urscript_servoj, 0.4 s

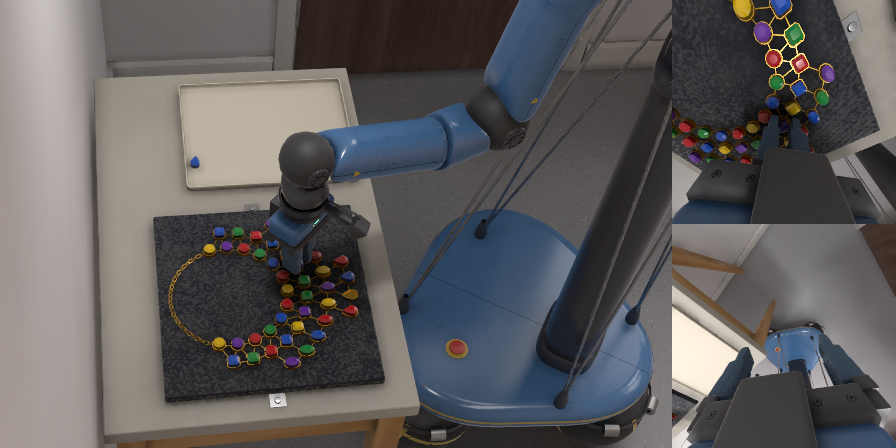R joints -27 28 86 0 -114 27, 532 11 141, 0 0 -100, 0 -100 0, 94. L joints 53 5 101 0 -105 -64, 307 522 40, 0 0 -100, -18 -98 0, 17. Torso joints 760. Base. Camera -69 1438 1387, 21 -58 -79, -90 -44 9
servoj([-0.4654, 0.4800, 1.5089, -0.0001, -1.9892, 0.4654]) # right
rq_move(0) # right
servoj([0.9326, 0.0795, 1.7566, -0.0015, -1.8405, -1.1106]) # left
rq_move(208) # left
set_torso([0.760])
set_base([0.000, 0.000, 0.0000])

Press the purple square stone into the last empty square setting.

servoj([-0.4690, 0.4872, 1.4946, -0.0018, -1.9848, 0.4683]) # right
servoj([0.9344, 0.0823, 1.6925, -0.0012, -1.7816, -1.1122]) # left
rq_move(254) # left
set_base([0.000, 0.000, 0.0001])
